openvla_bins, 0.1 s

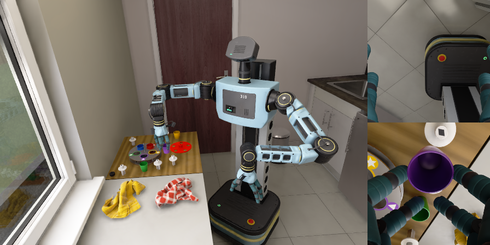R -118 132 1283, 9 90 42, 44 34 -83, 38, tips 19 -25 131, 19 29 131, -19 13 128, -19 -13 128. L 294 327 1084, 8 90 42, -76 -22 61, 112, tips 19 66 131, 19 -66 131, -19 -66 131, -19 66 131. Base. Camera 1493, -8 -90 -42

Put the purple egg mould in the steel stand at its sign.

112 129 135 128 128 128 53 128 128 128 128 128 128 128 128 128 128 128 128 128 128 128 128 128 128 255 128 128 128 128 128 128 128 128 128 128 128 128 128 128 128
